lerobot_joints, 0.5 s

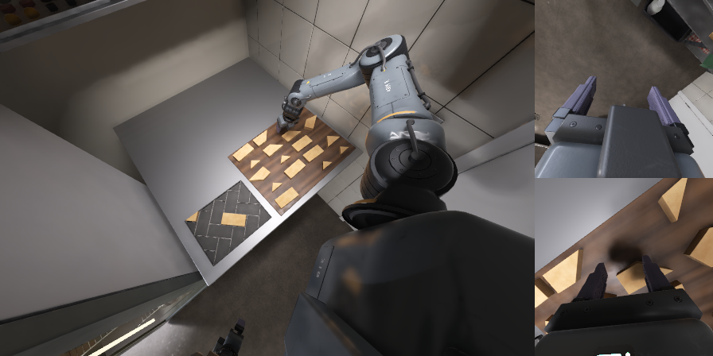R joints 73 81 -117 82 -36 -9 -43, 372 -651 68, 19 -19 -96, -71 -71 0, 63. L joints -46 1 -3 130 16 -83 -13, 170 249 37, 0 0 -100, 0 -100 0, 94. Torso joints 613. Base. Head -64 67. Camera 185 -52 842, 17 -35 -92, -90 -43 0
{"right_j1.pos": 73.3, "right_j2.pos": 81.4, "right_j3.pos": -117.3, "right_j4.pos": 82.4, "right_j5.pos": -35.5, "right_j6.pos": -8.9, "right_j7.pos": -42.8, "right_grip.pos": 67, "left_j1.pos": -46.2, "left_j2.pos": 0.8, "left_j3.pos": -3.4, "left_j4.pos": 129.6, "left_j5.pos": 15.8, "left_j6.pos": -83.1, "left_j7.pos": -12.7, "left_grip.pos": 100, "t1.pos": 613.0, "forward.pos": 0.0, "left.pos": 0.0, "turn_left.pos": 0.0, "pan.pos": -64.2, "tilt.pos": 67.0}

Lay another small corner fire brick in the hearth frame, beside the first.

{"right_j1.pos": 67.0, "right_j2.pos": 75.7, "right_j3.pos": -115.2, "right_j4.pos": 58.8, "right_j5.pos": -32.6, "right_j6.pos": 1.6, "right_j7.pos": -36.3, "right_grip.pos": 67, "left_j1.pos": -46.2, "left_j2.pos": 0.9, "left_j3.pos": -3.4, "left_j4.pos": 129.6, "left_j5.pos": 15.8, "left_j6.pos": -83.1, "left_j7.pos": -12.7, "left_grip.pos": 100, "t1.pos": 613.0, "forward.pos": 0.0, "left.pos": 0.0, "turn_left.pos": 0.0, "pan.pos": -64.1, "tilt.pos": 67.0}
